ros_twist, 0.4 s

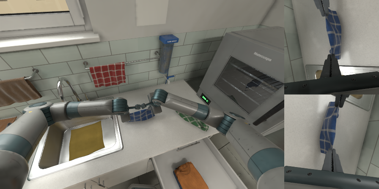R 635 -27 1027, 41 15 -90, 85 31 44, 2. L 579 129 1027, 46 0 -89, -85 -31 -44, 2. Base. Head 3 45. Camera 138 5 1668, 70 4 -71, 5 -100 0

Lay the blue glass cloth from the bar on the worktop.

right_twist: {linear: {x: -0.075, y: -0.029, z: -0.076}, angular: {x: 0.03, y: -0.05, z: 0.00}}
right_gripper: {position: 0.000}
left_twist: {linear: {x: -0.075, y: -0.028, z: -0.076}, angular: {x: 0.05, y: -0.04, z: 0.01}}
left_gripper: {position: 0.000}
cmd_vel: {linear: {x: 0.000, y: 0.000}, angular: {z: 0.000}}
head: {pan: 0.00, tilt: 0.00}
